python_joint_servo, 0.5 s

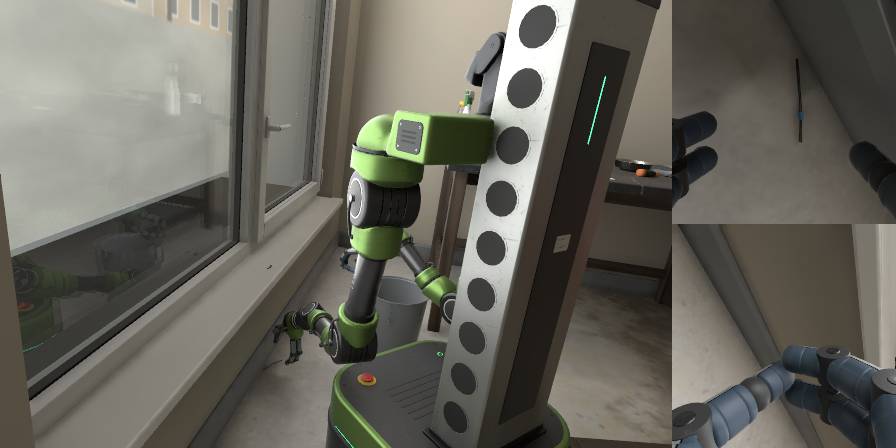R joints -11 7 116 3 -107 -9, 597 -91 364, 77 31 -56, 52 21 83, 0, tips 0 -3 144, 12 7 142, -12 7 142. L joints -17 5 72 130 31 56, 592 139 84, 31 11 -95, 94 10 32, 80, tips 0 49 146, 12 -48 147, -12 -48 147. Torso joints 19. Camera -583 794 967, 78 -55 -29, -55 -83 10
right.servo_j([-0.196, 0.117, 2.032, 0.051, -1.874, -0.164])
right.gripper.move(0.000)
right.move_thumb(0.000, -0.003, 0.144)
right.move_index(0.012, 0.007, 0.142)
right.move_middle(-0.012, 0.007, 0.142)
left.servo_j([-0.294, 0.086, 1.249, 2.273, 0.532, 0.969])
left.gripper.move(0.080)
left.move_thumb(0.000, 0.049, 0.146)
left.move_index(0.012, -0.048, 0.147)
left.move_middle(-0.012, -0.048, 0.147)
torso.move(0.019)

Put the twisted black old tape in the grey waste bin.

right.move_thumb(0.000, 0.000, 0.143)
right.move_index(0.012, 0.005, 0.141)
right.move_middle(-0.012, 0.006, 0.141)
left.servo_j([-0.308, 0.091, 1.259, 2.425, 0.670, 0.965])
